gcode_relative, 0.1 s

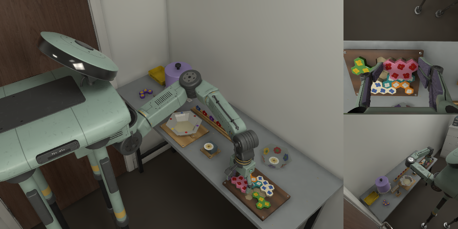R 567 -324 49, 0 -1 -100, -12 99 -1, 82. Base. Camera -10 -869 1131, 34 65 -67, 86 -50 -5

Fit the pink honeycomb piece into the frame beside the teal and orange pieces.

G91 G1 X0.0 Y-0.2 Z-2.3 A0.0 B0.0 C0.0 S70.1
